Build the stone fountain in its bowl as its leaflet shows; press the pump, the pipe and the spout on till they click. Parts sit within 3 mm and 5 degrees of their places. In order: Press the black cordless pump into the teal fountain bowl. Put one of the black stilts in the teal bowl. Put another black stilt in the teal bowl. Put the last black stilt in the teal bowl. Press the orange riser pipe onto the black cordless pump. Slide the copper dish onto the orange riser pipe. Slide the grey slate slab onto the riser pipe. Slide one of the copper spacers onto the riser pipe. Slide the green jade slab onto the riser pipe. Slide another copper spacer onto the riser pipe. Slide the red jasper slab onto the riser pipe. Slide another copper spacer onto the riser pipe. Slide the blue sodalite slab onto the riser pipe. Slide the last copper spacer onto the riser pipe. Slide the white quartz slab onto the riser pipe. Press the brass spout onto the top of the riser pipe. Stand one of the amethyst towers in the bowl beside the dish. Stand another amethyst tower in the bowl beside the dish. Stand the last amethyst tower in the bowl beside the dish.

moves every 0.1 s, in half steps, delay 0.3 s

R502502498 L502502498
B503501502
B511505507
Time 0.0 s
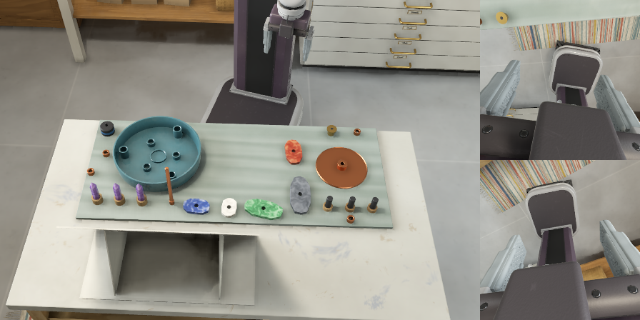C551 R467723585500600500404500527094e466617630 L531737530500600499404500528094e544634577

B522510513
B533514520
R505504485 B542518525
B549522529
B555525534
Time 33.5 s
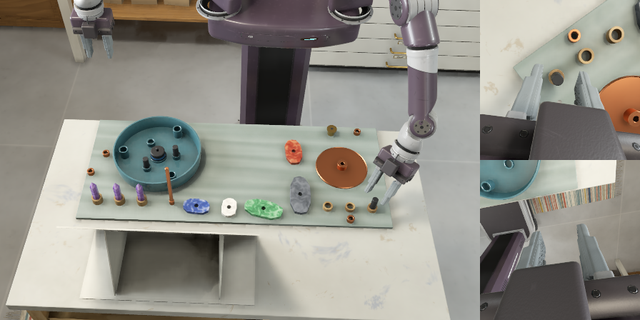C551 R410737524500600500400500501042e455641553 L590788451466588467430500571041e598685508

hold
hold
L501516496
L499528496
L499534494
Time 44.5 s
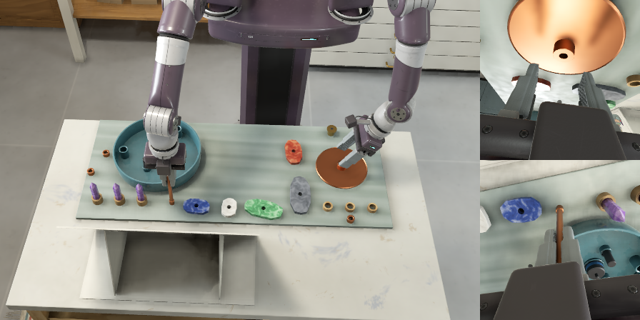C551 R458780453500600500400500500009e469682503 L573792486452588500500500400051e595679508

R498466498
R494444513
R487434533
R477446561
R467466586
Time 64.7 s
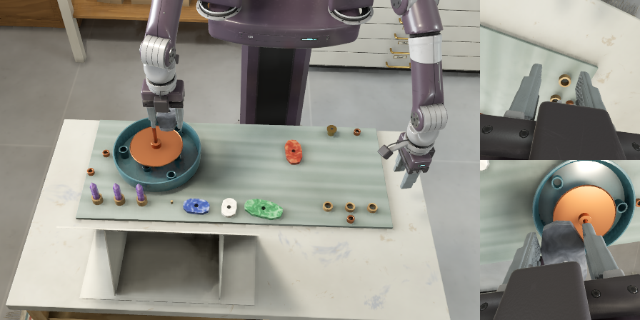C551 R457753478500600499400500500055e470652526 L607779459500600500516500401044e596676505

R452504511
R444506512
R448506511502502500500
R469506506
R490508501
R500508498
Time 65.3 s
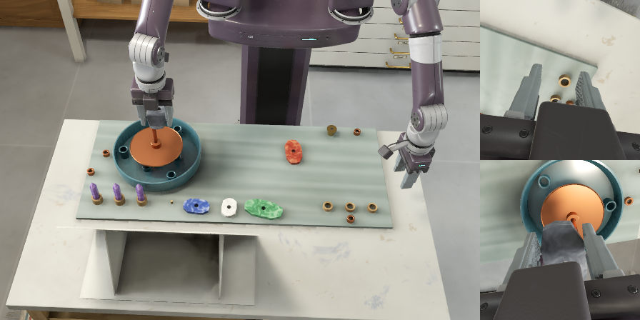C551 R447753481500600500400500501055e465653527 L607779460500600500516500401044e596676505

R503508496
R501510496
R498512498
R500512498
R501510496
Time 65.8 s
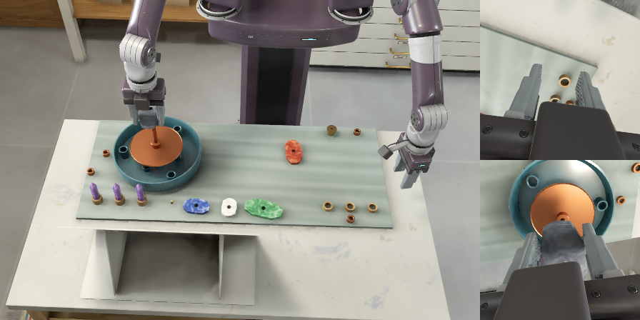C551 R445755481500600500400500502055e464654526 L607779459500600500516500401044e596676505

R501508496
hold
hold
hold
R500524498
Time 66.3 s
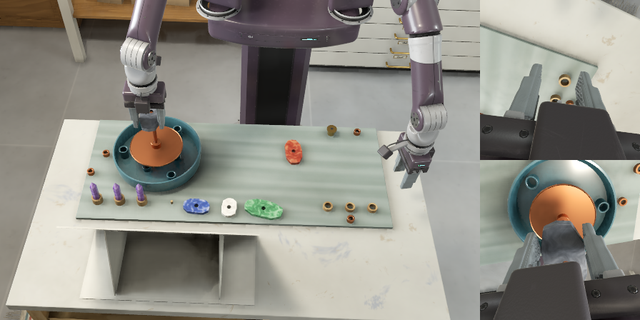C551 R445757481500600500400500502055e464655526 L607779459500600500516500401044e596676505

R500548498
R501566496
R503576496500500498500
R502580498
R502578498
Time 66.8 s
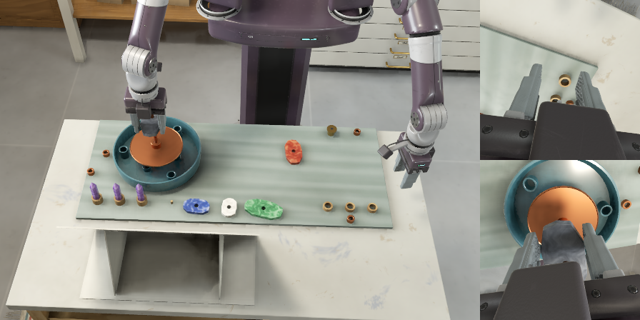C551 R445766481500600501400500502055e463660522 L607779460500600500516500401044e596676505

R502560498
R502540498
R502522498500500500500
R502512498500500500515
hold
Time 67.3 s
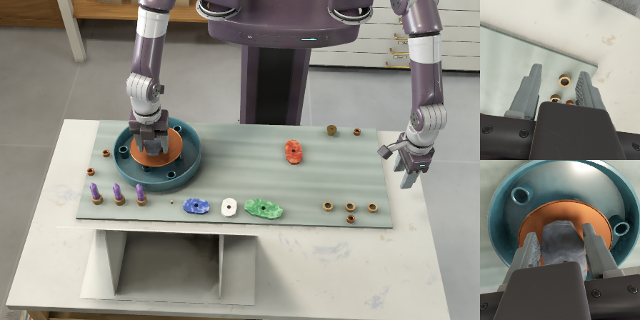C551 R445783481500600500400500501055e460671516 L607779459500600500516500401044e596676505

hold
hold
R501500496 L499504494
R501484496 L491500491499496504500
R496464497500502500500 L480498485499488510500
R474450498500516500500 L457514474495476518500
